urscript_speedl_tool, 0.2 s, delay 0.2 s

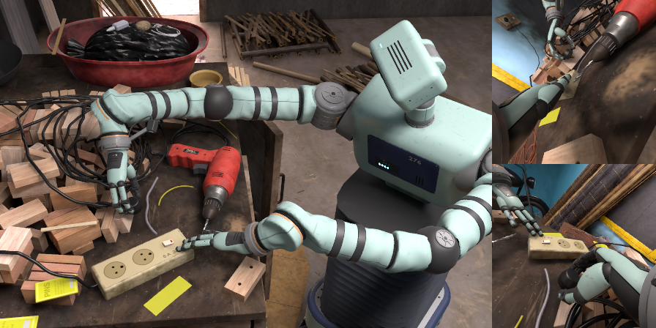R -225 799 829, 30 95 -12, -19 -7 -98, 39, tips 13 14 105, 18 65 105, 4 65 106. L -31 855 709, -20 98 4, 96 21 -19, 25, tips 47 -87 63, 23 -120 81, 4 -129 85. Camera 861, 2 64 77, 100 -2 0

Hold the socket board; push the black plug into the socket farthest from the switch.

speedl(in_tool([0.001, -0.003, 0.001, 0.00, 0.00, 0.00]), a=5) # right
rq_move(160) # right
set_thumb([0.000, 0.016, 0.000]) # right
set_index([0.000, 0.000, 0.000]) # right
set_middle([0.000, 0.023, -0.004]) # right
speedl(in_tool([0.000, 0.000, 0.000, 0.00, 0.00, 0.00]), a=5) # left
rq_move(184) # left
set_thumb([0.000, 0.000, 0.000]) # left
set_index([0.000, 0.000, 0.000]) # left
set_middle([0.000, 0.000, 0.000]) # left
